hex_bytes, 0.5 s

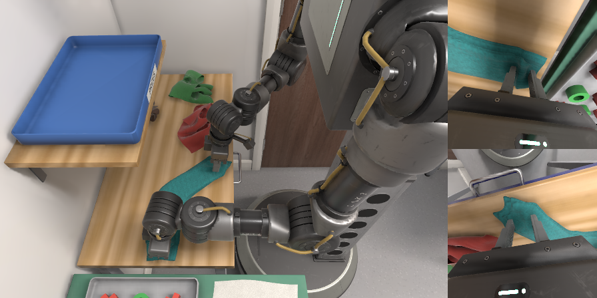R -43 767 542, -15 99 1, -1 0 -100, 36. L -187 779 279, -21 98 1, -2 1 -100, 27. Base. Camera 1557, -2 79 61, 100 2 0

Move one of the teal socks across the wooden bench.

8027176AB7F27AC804AD17FB7C38058067FC800D12800800800
